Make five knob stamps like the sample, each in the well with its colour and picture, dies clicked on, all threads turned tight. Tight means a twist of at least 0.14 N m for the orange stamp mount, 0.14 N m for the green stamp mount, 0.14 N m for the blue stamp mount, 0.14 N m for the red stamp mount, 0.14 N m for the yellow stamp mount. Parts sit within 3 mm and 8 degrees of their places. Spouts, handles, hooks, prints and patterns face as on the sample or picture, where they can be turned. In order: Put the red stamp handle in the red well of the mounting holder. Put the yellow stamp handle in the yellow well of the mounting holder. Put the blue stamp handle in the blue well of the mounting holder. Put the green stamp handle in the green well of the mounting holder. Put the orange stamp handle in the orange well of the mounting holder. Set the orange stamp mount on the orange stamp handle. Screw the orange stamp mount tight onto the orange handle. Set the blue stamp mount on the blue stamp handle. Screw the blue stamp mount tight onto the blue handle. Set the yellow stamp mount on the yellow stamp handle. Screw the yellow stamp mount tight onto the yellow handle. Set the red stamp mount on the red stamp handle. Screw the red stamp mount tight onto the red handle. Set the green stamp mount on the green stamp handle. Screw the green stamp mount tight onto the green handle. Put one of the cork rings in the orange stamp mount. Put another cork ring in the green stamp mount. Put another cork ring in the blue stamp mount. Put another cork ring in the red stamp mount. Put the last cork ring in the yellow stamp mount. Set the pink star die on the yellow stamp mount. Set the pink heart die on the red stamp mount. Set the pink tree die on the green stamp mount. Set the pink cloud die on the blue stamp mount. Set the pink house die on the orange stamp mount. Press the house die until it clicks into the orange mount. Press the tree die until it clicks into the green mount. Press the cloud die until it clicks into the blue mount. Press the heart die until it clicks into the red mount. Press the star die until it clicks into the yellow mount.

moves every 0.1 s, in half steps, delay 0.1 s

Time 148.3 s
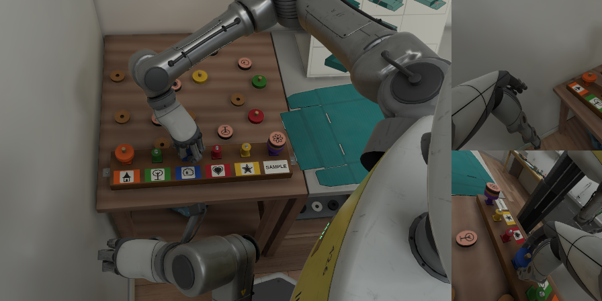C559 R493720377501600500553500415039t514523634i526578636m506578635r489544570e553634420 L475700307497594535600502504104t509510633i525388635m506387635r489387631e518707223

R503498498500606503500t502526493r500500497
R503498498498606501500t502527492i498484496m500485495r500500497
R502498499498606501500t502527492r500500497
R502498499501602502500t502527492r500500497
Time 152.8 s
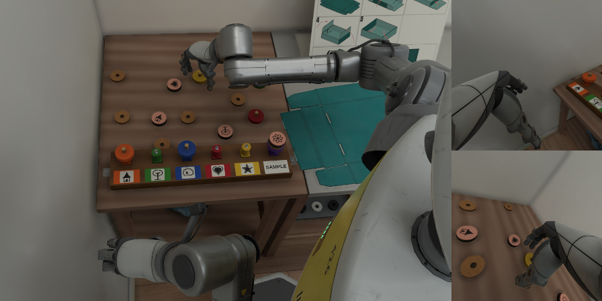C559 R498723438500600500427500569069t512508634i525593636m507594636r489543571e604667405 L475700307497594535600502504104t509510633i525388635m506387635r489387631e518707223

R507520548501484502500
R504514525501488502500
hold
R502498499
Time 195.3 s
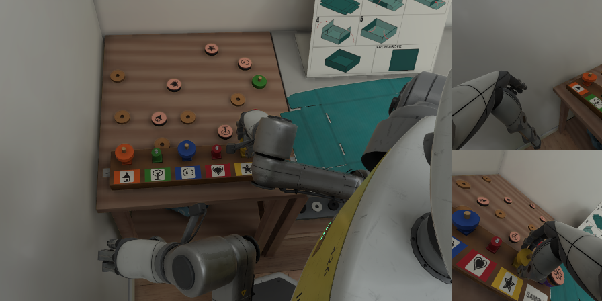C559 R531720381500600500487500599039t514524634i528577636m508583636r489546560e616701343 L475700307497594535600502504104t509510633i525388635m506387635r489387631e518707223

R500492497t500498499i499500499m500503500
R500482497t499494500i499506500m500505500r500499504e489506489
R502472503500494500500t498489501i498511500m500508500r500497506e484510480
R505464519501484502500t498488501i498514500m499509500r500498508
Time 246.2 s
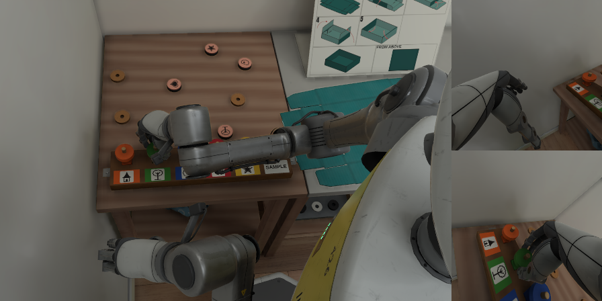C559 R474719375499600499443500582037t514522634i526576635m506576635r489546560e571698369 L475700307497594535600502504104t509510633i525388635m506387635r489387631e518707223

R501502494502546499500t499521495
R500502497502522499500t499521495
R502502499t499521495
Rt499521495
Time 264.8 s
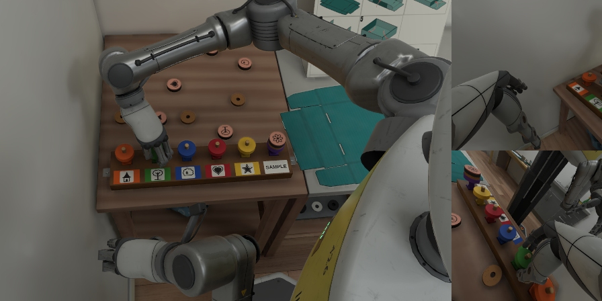C559 R474719375500600500556499417049t513518634i526583636m507584635r489543571e537643410 L475700307497594535600502504104t509510633i525388635m506387635r489387631e519707223

R500498497502504499500t501505500i499494500m500495500
R500498497501506502500t501505500i500494500m500495500
R502498499501514502500t501505500i500496500m500495500
R502498499500550500500t500503499i500497499m500498499e538500519
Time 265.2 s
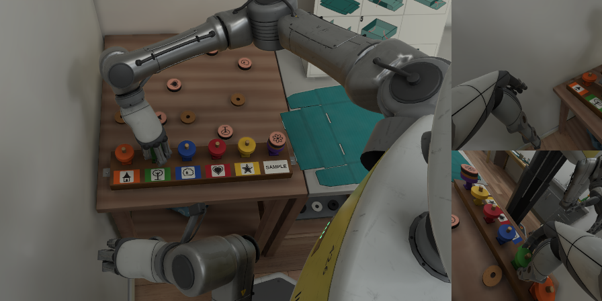C559 R474719375500600500552500414041t514521634i526578636m507579636r489543571e538643410 L475700307497594535600502504104t509510633i525388635m506387635r489387631e519707223

R503500498500588500500t501511498i499494498m500495498r500500498
R504500499498608501500t501519496i499490498m500492497r500500497
R504498499500612503500t502522495i499489498m500491497r500500497
R504498499501612502500t502522495i499489498m500490498r500500497e599496529
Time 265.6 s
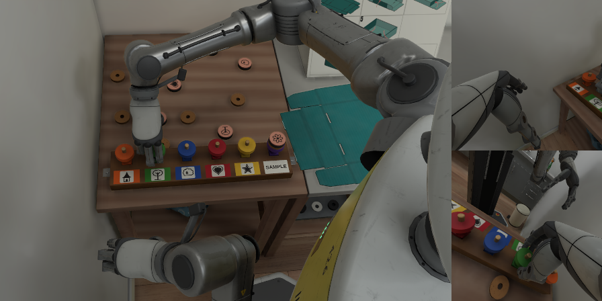C559 R474720375501600501486501401038t514523634i526577635m507578635r489543568e556644417 L475700307497594535600502504104t509510633i525388635m506387635r489387631e519707223

R503500498501612502500t502521495i498488497m499490497r500500497
R502500496500610503500t501521495r500500497e597544497
R502498493498608504500t501521495r500501497e597588472
R503498495498610504500t502521495r500501497
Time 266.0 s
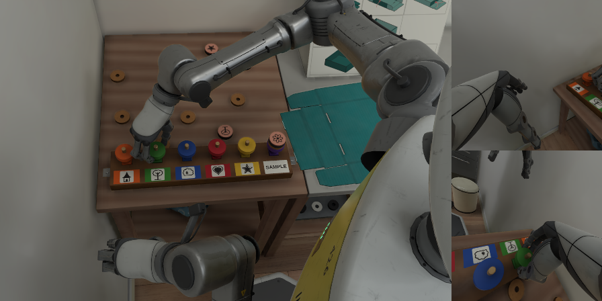C559 R474720375502600500426501432038t514523634i526577635m506578635r489544565e569646419 L475700307497594535600502504104t509510633i525388635m506387635r489387631e519707223

R502498496501612504500t501521495r500501497
R499498496502614503500t501521495
R499498496504614502500t501521495r500501498
R500500497503614500500t501521495
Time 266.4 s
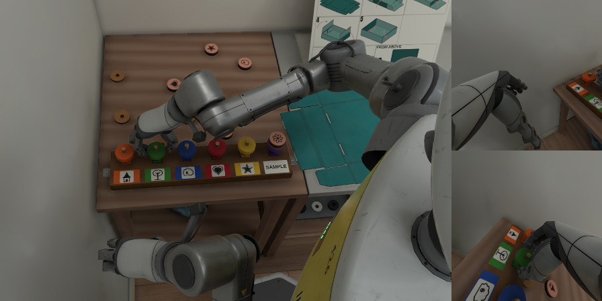C559 R474720375500600499401500514038t514523634i525577635m506577635r489545561e583676400 L475700307497594535600502504104t509510633i525388635m506387635r489387631e518707223

R500500497503614500500t501521495r500502499
R499498496503614500500t501521495
R499498496503610500500t501521495m500491498
R501498494504584499500t501521495
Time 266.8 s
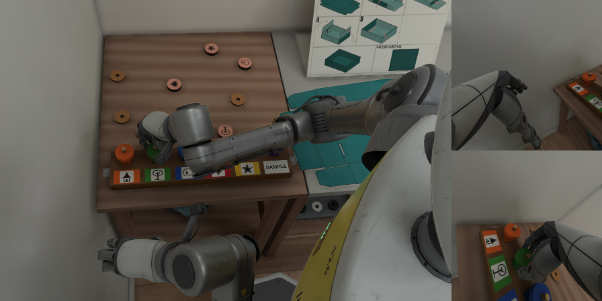C559 R474720375499600499434500575038t514523634i525577635m506577635r489547560e576691382 L475700307497594535600502504104t509510633i525388635m506387635r489387631e518707223

R501498494503552498500t501521495e452518452
R500498497503524498500t501521495
R502498499502508499500t501521495
Rt501521495
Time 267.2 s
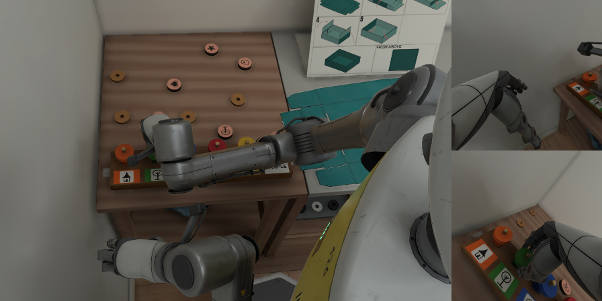C559 R474720374499600500462499592038t514523634i525577635m506577635r489547560e566697370 L475700307497594535600502504104t509510633i525388635m506387635r489387631e518707223

Rt501521495
Rt500517496i499490498m500492498
R502498499500498500500t500507499i500496499m500497499
R502498499500490500500t500499500i500501500m500501500
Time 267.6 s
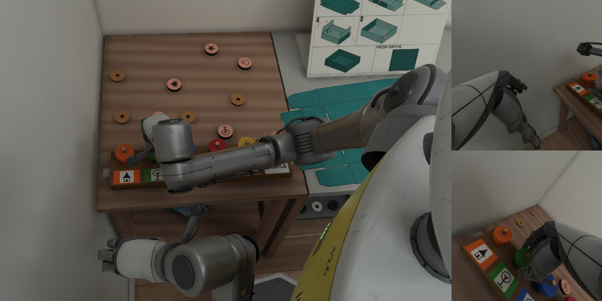C559 R474720374500600500461499592038t514523634i526577635m506578635r489547560e566697370 L475700307497594535600502504104t509510633i525388635m506387635r489387631e518707223

R502498499500458500500
R502498499500422500500i500501500m500501500
R504498499500402500500t500499500i500501500m500501500e571446602
R504498499498396501500t500498500i500502500m500503500
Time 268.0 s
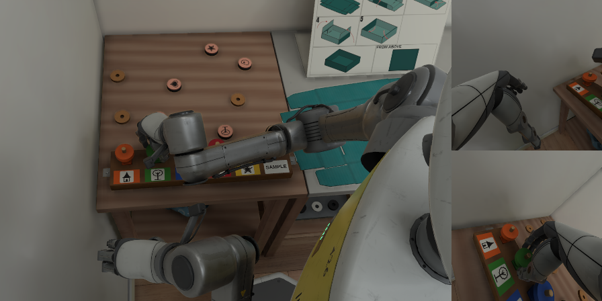C559 R474720374500600501424500565042t514521634i526579635m506580635r489547560e575691383 L475700306497594535600502504104t509510633i525388635m506387635r489387631e518707223

R504498499498396501500t499496500i500504500m500504500
R503498498497396500500m500503500r500499501
R502496499497396500500t500498500r500498505
R500494500498396501500r500497507
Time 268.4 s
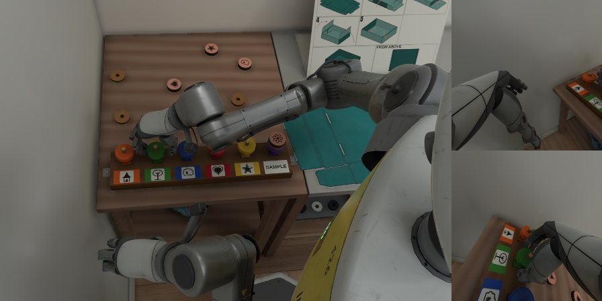C559 R474720374501600501400501497049t513518634i526583635m506583635r489546562e582672404 L475700307497594535600502504104t509510633i525388635m506387635r489387631e518707223

R501496502497396502500t500501500r500498507
R501496502496396501500r500499506
R500496503497398500500
R500494503499398498500e413428523
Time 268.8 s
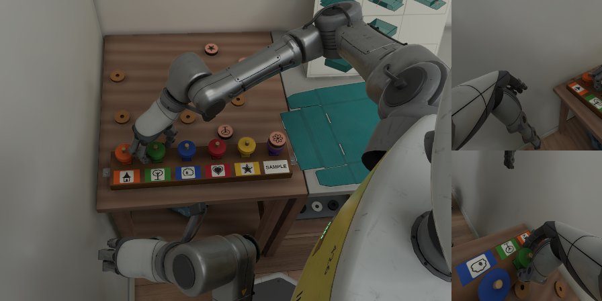C559 R475720375500600501422501437049t513518634i526583635m506583635r489544570e576654416 L475700307497594535600502504104t509510633i525388635m506387635r489387631e518707223

R500494500499396498500r500500501
R499492496496396498500
R499492496498396497500
R499494496499394498500
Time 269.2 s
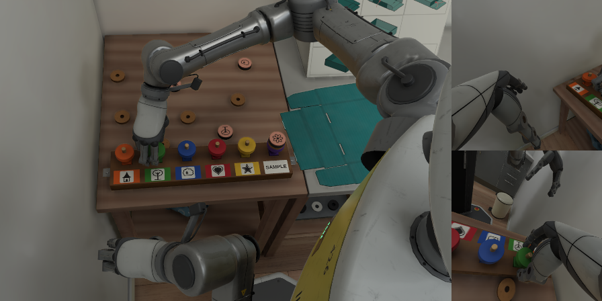C559 R475720375500600500492500400049t513519634i526583635m506583635r489544571e554644417 L475700307497594535600502504104t509510633i525388635m506387635r489387631e518707223

R498496497500394497500
R498496497500400497500
R499496496500432497500
hold
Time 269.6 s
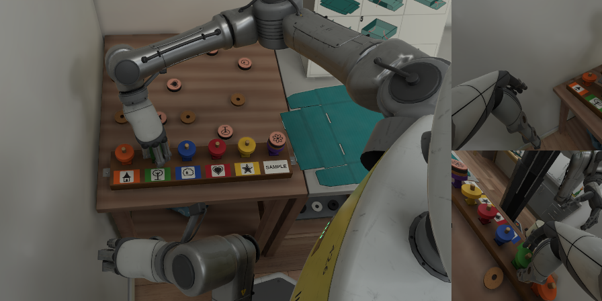C559 R474720375500600499552500414049t513519634i526583635m506583635r489544571e540644411 L475700307497594535600502504104t509510633i525388635m506387635r489387631e519707223

R502498499502494499500
hold
R502498499t500501500i500499500m501499500
R500498497502502499500t501505500i500495500m501495500e497494500
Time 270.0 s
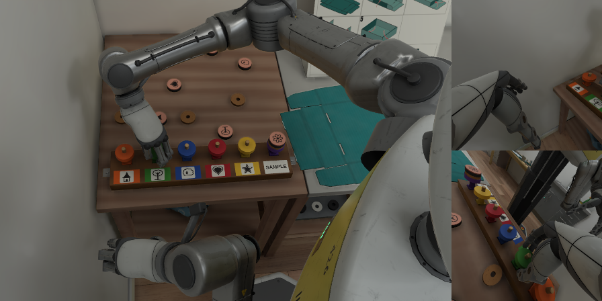C559 R474720375500600500557500418049t513519634i526583635m506583635r489544571e537644410 L475700307497594535600502504104t509510633i525388635m506387635r489387631e519707223

R500498497500506500500m500495500e498494501
R500498497500508500500t501505500i500495500m500495500
R503498498500512500500t500502500i500499500m500499500
R503498498500544500500t501510498i499495499m500496498r500500498
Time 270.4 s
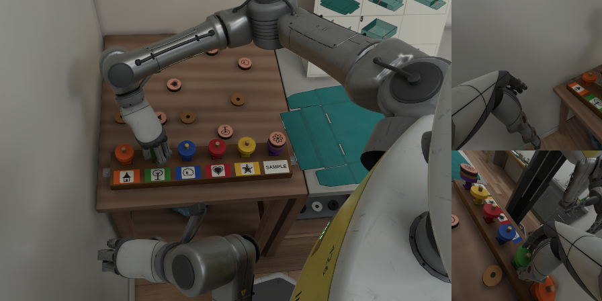C559 R474720375501600500552500415041t514522634i526579636m507579636r489544571e538643410 L475700307497594535600502504104t509510633i525388635m506387635r489387631e519707223

R503500498501584502500t501518496i499492498m500492497r500500497
R504500499501606502500t502521495i499490498m499491497r500500497
R504498499498612501500t501521495i499489498m499490498r500500497e601500535
R504498499498614501500t501521495r500500497
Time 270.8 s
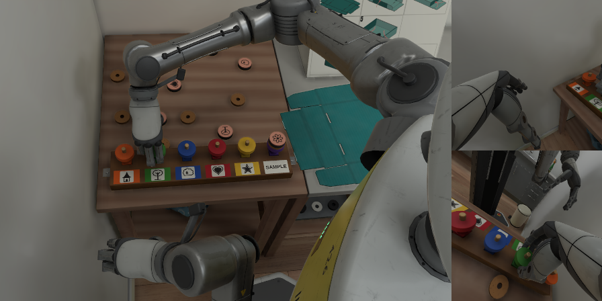C559 R474720375501600501488501401037t514524634i526578635m506577635r489544568e555644417 L475700307497594535600502504104t509510633i525388635m506387635r489387631e519707223

R502500499501614502500t501520495r500500497
R502500496500610503500t501520495r500501497e598544499
R503500495498608504500t501520495r500501497e597584474
R503498495500610503500t501520495r500501497
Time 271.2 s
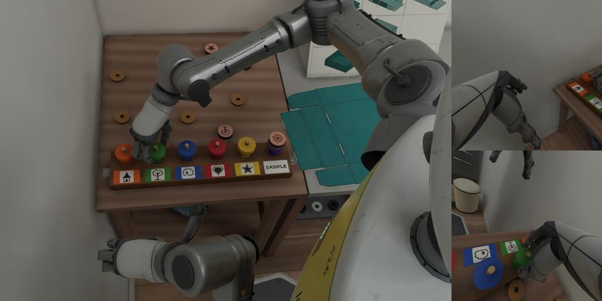C559 R474720375501600500428501431037t514524634i526578635m506577635r489544564e569646419 L475700307497594535600502504104t509510633i525388635m506387635r489387631e519707223

R503498495502610503500t501520495r500501497
R501500494502612503500t501520495e539636408
R499500496502614503500t501520495r500501498
R500500497501614502500t501520495r500501499
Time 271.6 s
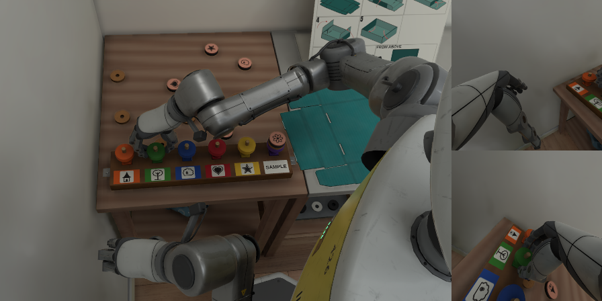C559 R474720375500600499401500512037t514524634i526578635m506577635r489546561e583676401 L475700307497594535600502504104t509510633i525388635m506387635r489387631e518707223

R500500497503614500500t500520495
R499498496504614499500t500520495e434582384
R499498496503612498500t500520495
R501498494502586499500t500520495
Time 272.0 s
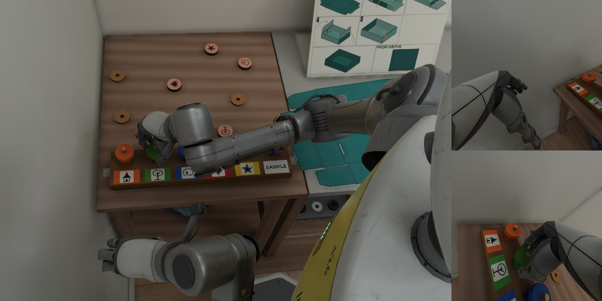C559 R474720375499600499439500580037t514524634i526578635m506577635r489546560e572694377 L475700307497594535600502504104t509510633i525388635m506387635r489387631e518707223

R501498494502556499500t500520495m501491497
R502498496503526498500t500520495
R502498496503510498500t500520495
R503498498502502499500t500520495
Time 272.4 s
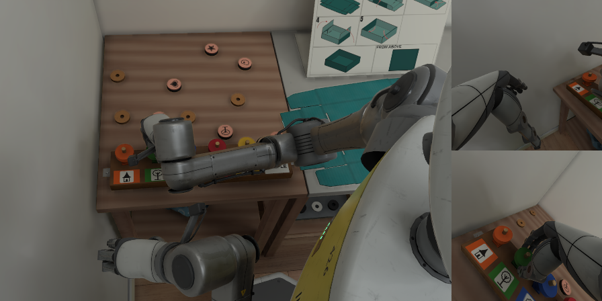C559 R474720374500600500462500592037t514524634i526578635m507578635r489546560e566697369 L475700307497594535600502504104t509510633i525388635m506387635r489387631e518707223

Rt500520495
Rt500517496i498490498m499492498
R500498497500498500500t500507499i499496499m500496499
R500498497500492500500t500499500i500501500m501500500
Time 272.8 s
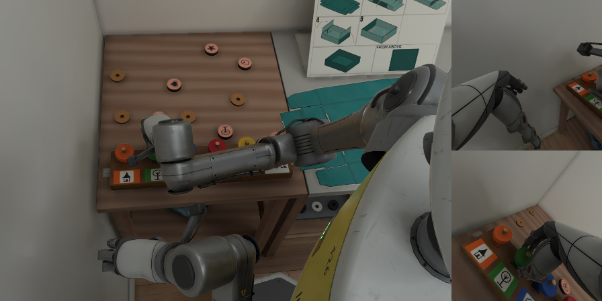C559 R474720374500600501461499592038t514524634i526578635m507578635r489546560e566697369 L475700307497594535600502504104t509510633i525388635m506387635r489387631e518707223

R502498499500462500500m500501500e528484545
R502500499500426500500i500501500m500501500
R503500500500404500500t500500499i500501500m500501500
R504498499497396500500t500498500i500502500m500502500e566432606
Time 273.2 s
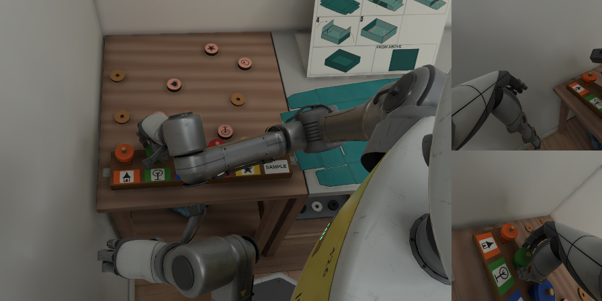C559 R474720374500600501426499567042t514522634i526580635m507580635r489546560e575691382 L475700307497594535600502504104t509510633i525388635m506387635r489387631e518707223

R504496499497394500500t499496500i500504500m500504500
R502496499498396501500i500503500
R502496499497396502500t500498500m500502500r500499503
R502496499496396501500r500499506
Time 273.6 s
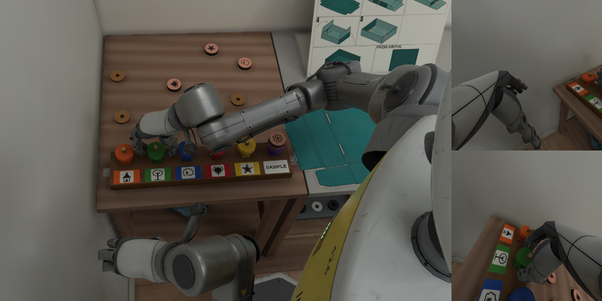C559 R474720374501600501400500508049t513519634i526583635m507584635r489546560e582679398 L475700307497594535600502504104t509510633i525388635m506387635r489387631e518707223

R501494502497396500500r500499506
R500494503497396500500r500499506
R500494503497398500500i499500500r500499505
R500494503497398500500r500499504
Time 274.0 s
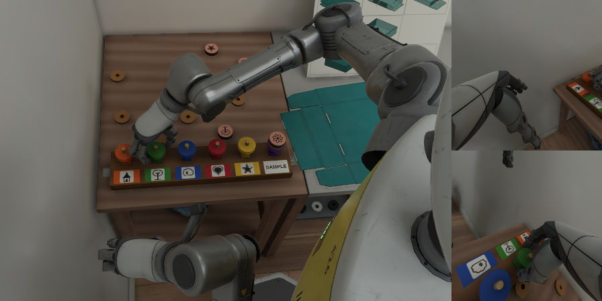C559 R475720375501600501421501439049t513519634i526583635m507584635r489545568e576654416 L475700307497594535600502504104t509510633i525388635m506387635r489387631e518707223

R498494501497398500500e412464501
R498492497497396500500
R499494496499394498500
R498494497499394498500
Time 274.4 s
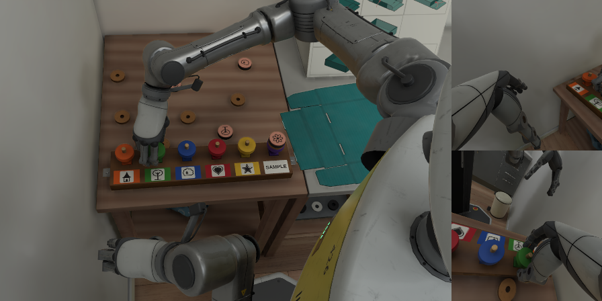C559 R475720375499600501482501402049t513519634i525583635m507584635r489544571e560644418 L475700307497594535600502504104t509510633i525388635m506387635r489387631e518707223

R498496497500396497500
R498496497500398497500e399492460
R499496496500428497500
R499494496500468497500
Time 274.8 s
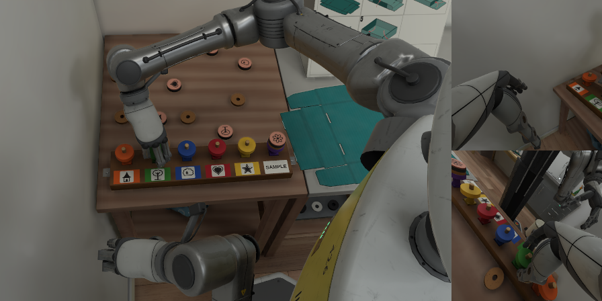C559 R474720375499600500551500414049t513519634i525583635m507584635r489544571e541643412 L475700307497594535600502504104t509510633i525388635m506387635r489387631e519707223

hold
R502498499
Rt500501500i500499500m499499500
R500498497500502500500t501504500i500496500m499495500
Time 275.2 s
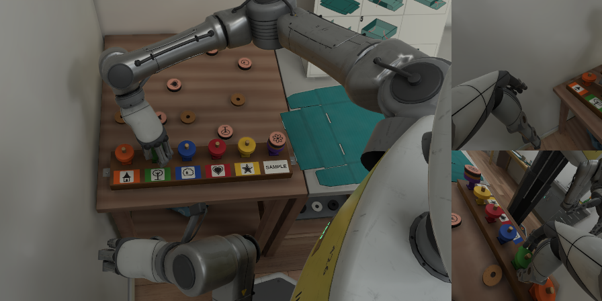C559 R474720375500600500556500417049t513519634i525583635m507584635r489544571e537643410 L475700307497594535600502504104t509510633i525388635m506387635r489387631e519707223

R500498497500504500500i500495500
R502498499500506500500t501504500i500495500m500495500
R502498499501510502500t501503500i500496500m500496500
R503498498501542502500t500505499i500498499m500498499
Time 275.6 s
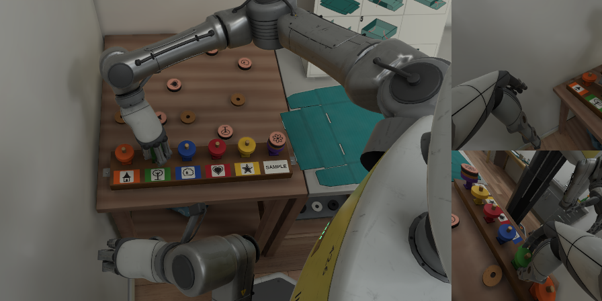C559 R474720375500600500553500415041t514522634i525579636m507578636r489544571e538643410 L475700307497594535600502504104t509510633i525388635m506387635r489387631e519707223

R503498498500580500500t501513498i500494499m500495498r500500497
R503498500500606500500t502521495i499491498m500491497e590502536
R504498499500612500500t501520495r500500497
R504498499500614503500t501520495i499489498m500489497r500500497
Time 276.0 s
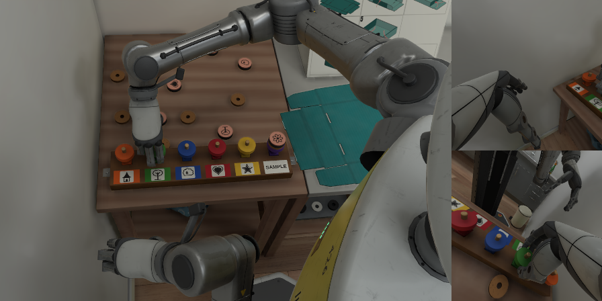C559 R474720375501600501500501400038t514524634i526578635m507578635r489544568e549643415 L475700307497594535600502504104t509510633i525388635m506387635r489387631e519707223

R503500498500614503500t501520496r500500497
R502500496500610503500t501519496r500500497e595538501
R503498495500608503500t501520495r500501497e594578477
R503498495500608503500t501520495i498489498r500501497
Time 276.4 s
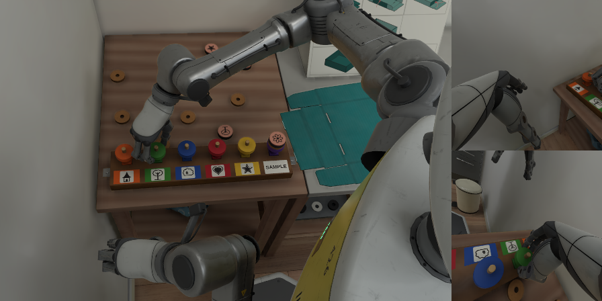C559 R474720375501600500423501437037t514524634i526578635m507577635r489544564e573650418 L475700307497594535600502504104t509510633i525388635m506387635r489387631e518707223

R502500496500612503500t501520495r500501497
R499500496502612503500t501520495r500501498e543636410
R499498496502614503500t501520495r500501498
R500498497503614500500t501520495r500501499
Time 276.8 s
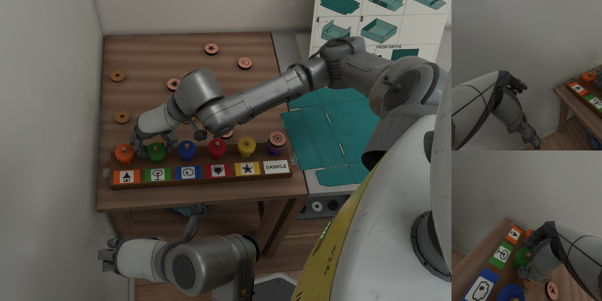C559 R474720375500600499400500510037t514524634i526578635m507577635r489546561e583675401 L475700307497594535600502504104t509510633i525388635m506387635r489387631e518707223

R500498497503614500500t501520495r500501499
R499500496503614500500t501520495e437586384
R499500496503614500500t501520495
R501498494503590498500t501520495
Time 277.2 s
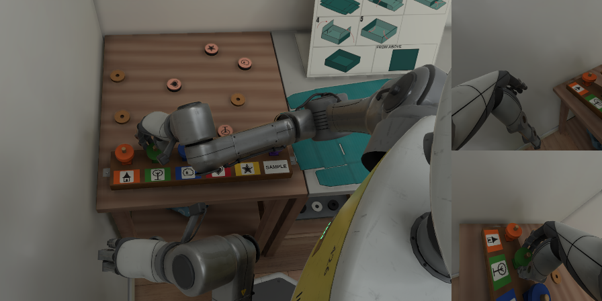C559 R474720375499600499438500579037t514524634i526578635m507577635r489547560e573694378 L475700307497594535600502504104t509510633i525388635m506387635r489387631e518707223

R501498494503558498500t501520495
R500498497503528498500t501520495
R503498498502512499500t501520495
Rt501520495
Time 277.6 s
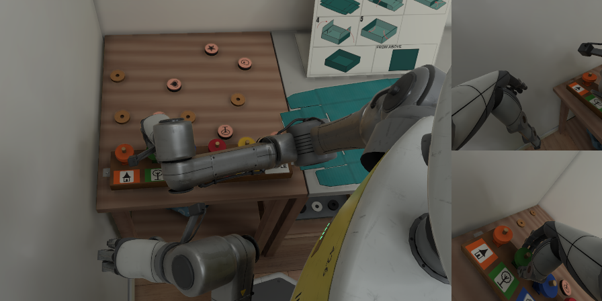C559 R474720375499600500462500592037t514524634i526578635m507577635r489547560e566697370 L475700307497594535600502504104t509510633i525388635m506387635r489387631e518707223

Rt501520495
R500498497t501518496i499490498m500491498
R500498497500498500500t500508498i499495499m500496499
R500498497500494500500t500499500i499500500m500499500
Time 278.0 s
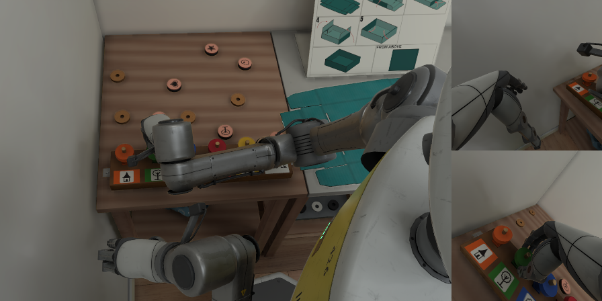C559 R474720374499600500462499592038t514524634i526578635m507577635r489547560e566697370 L475700307497594535600502504104t509510633i525388635m506387635r489387631e518707223

R502498499500462500500i500501500m500501500e529482543
R502498499500420500500i500501500
R504498499500392500500t500500499i500501500m500501500e576440613
R506498501500384500500t500499500i500502500m500502500
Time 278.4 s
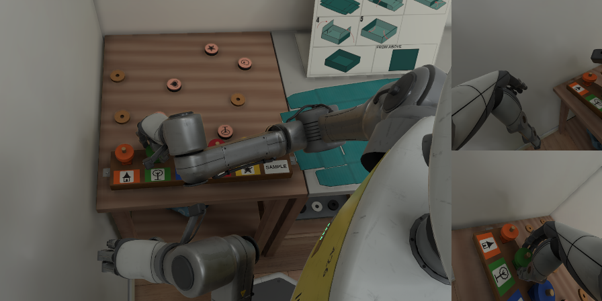C559 R474720374500600501431499572041t514522634i526580636m507579635r489547560e572694378 L475700306497594535600502504104t509510633i525388635m506387635r489387631e518707223

R503498500497382500500t499496500i500504500m500504500
R502496499497384500500t499497500m500503500
R502494499496384501500i500502500r500499502
R502496499496384501500r500499505
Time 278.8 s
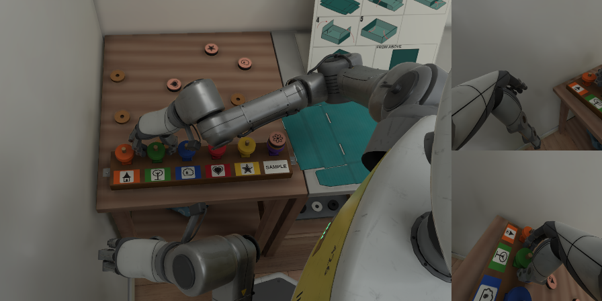C559 R475720374501600501401501487048t513519634i526584636m507583635r489546560e582669406 L475700307497594535600502504104t509510633i525388635m506387635r489387631e518707223

R501496502496386501500r500499507
R501494504497388500500r500499506
R499494506497388500500m500501500r500499505
R498492501497388500500r500498504
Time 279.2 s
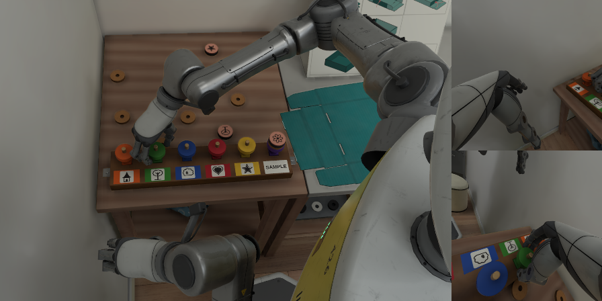C559 R475721375501600502433502426048t513519633i526584636m507583635r489545567e572649418 L475700307497594535600502504104t509510633i525388635m506387635r489387631e518707223

R496492495497384500500
R498492494499382498500
R498494497498382497500r500500501
R498494497499384496500
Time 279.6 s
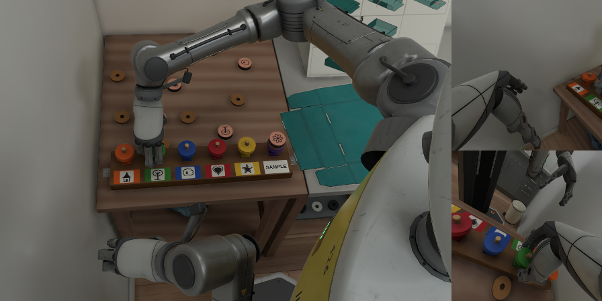C559 R475720375499600501508501400049t513519633i526584636m507584635r489543571e553643417 L475700307497594535600502504104t509510633i525388635m506387635r489387631e518707223

R498494497500412497500
R499496496502456499500
R502496499502488499500
hold
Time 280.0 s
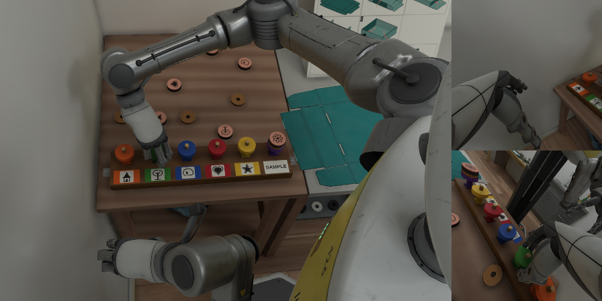C559 R474720375500600500555500417049t513519633i526584636m507584635r489543571e537643410 L475700307497594535600502504104t509510633i525388635m506387635r489387631e519707223

hold
hold
R500500497500502500500t500501501i500498500m500498500
R502498496500506500500t501504501i500495500m500495500
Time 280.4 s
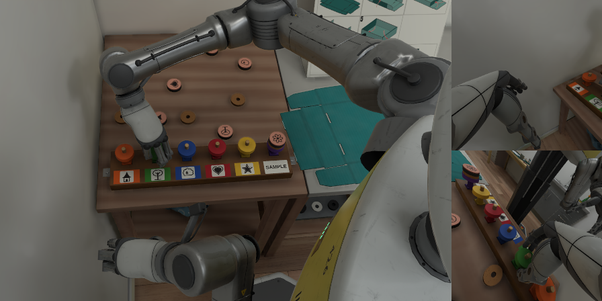C559 R474720375500600500555500416048t513519634i526583636m507583635r489543571e537643410 L475700307497594535600502504104t509510633i525388635m506387635r489387631e519707223

R503498498500508500500i500495500m500495500
R502498499500514500500t501505500i500495500m500495500
R500498497500548500500t500501500i500499500m500499500
R500498497500586500500t501511498i499495499m500495499r500500499e570500531
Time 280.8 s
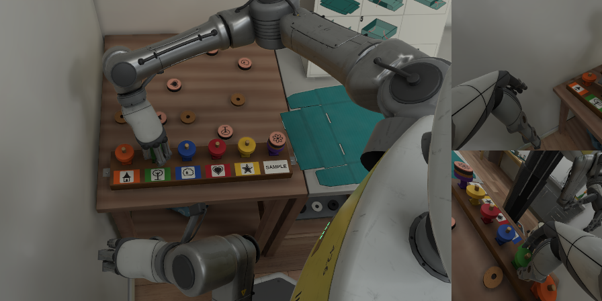C559 R474720375501600500540500409041t514522635i526579636m507578636r489543571e541643412 L475700307497594535600502504104t509510633i525388635m506387635r489387631e519707223

R504498499501608502500t502522495i499490498m499491497r500500497
R506498501501612502500t503530491i498486496m499487495
R504498499500612503500t502528492r500500497
R503500498500612503500t502528492i498484497m500486496r500500497
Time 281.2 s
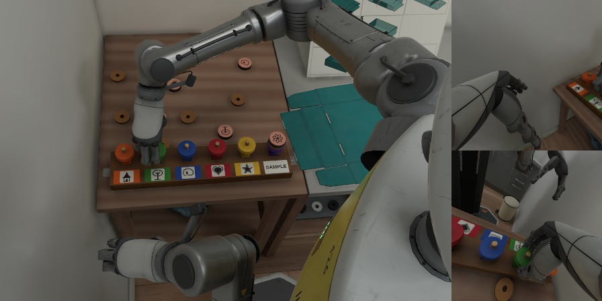C559 R474720375501600501475501403037t514525634i526578635m506577635r489543569e555643417 L475700307497594535600502504104t509510633i525388635m506387635r489387631e519707223

R503500495500610503500t502528492i499484497m500486496r500500497e596544498
R502498493500606503500t502528492r500500497e593586472
R503498495500608503500t502528491r500501497
R502498496500612503500t502528492r500501497
